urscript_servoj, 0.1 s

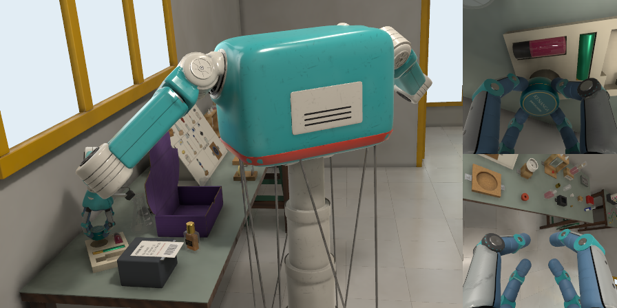R joints 32 49 -10 123 43 -86 109, 525 -299 349, 74 15 -66, 32 -94 14, 36, tips 0 -24 123, 25 0 123, 0 25 123, -25 0 123. L joints -32 54 10 115 45 -80 47, 198 561 55, 5 15 -99, -77 -63 -13, 41, tips 0 27 123, 28 0 123, 0 -28 123, -27 0 122. Torso joints 560. Base. Camera -1189 592 685, 90 -29 -31, -33 -94 -8
servoj([0.5565, 0.8470, -0.1779, 2.1404, 0.7505, -1.5038, 1.9095]) # right
rq_move(183) # right
set_thumb([0.000, -0.024, 0.123]) # right
set_index([0.025, 0.000, 0.123]) # right
set_middle([0.000, 0.025, 0.123]) # right
set_ring([-0.025, 0.000, 0.123]) # right
servoj([-0.5577, 0.9451, 0.1760, 2.0114, 0.7794, -1.4010, 0.8122]) # left
rq_move(171) # left
set_thumb([0.000, 0.027, 0.123]) # left
set_index([0.028, 0.000, 0.123]) # left
set_middle([0.000, -0.028, 0.123]) # left
set_ring([-0.027, 0.000, 0.122]) # left
set_torso([0.560])
set_base([0.000, 0.000, 0.0000])

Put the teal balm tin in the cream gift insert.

rq_move(182) # right
servoj([-0.5596, 0.9474, 0.1778, 1.9977, 0.7981, -1.4084, 0.8051]) # left
rq_move(202) # left
set_thumb([0.000, 0.018, 0.120]) # left
set_index([0.015, 0.000, 0.118]) # left
set_middle([0.000, -0.015, 0.118]) # left
set_ring([-0.016, 0.000, 0.119]) # left
